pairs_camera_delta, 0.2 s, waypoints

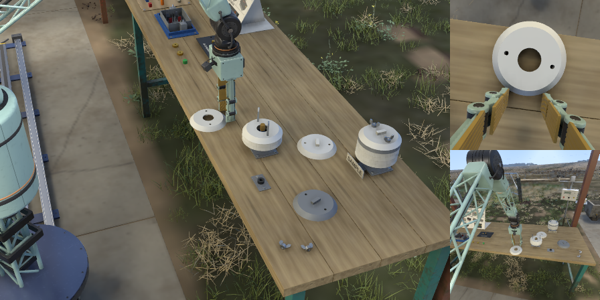R 7 -142 2022, 1 77 64, -34 -60 73, 60. Base. Camera 1201, 1 -77 -63

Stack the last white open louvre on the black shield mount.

position x=-23 y=+6 z=-6 rotation rx=-0.4 ry=-0.7 rz=+0.8 grip=-1
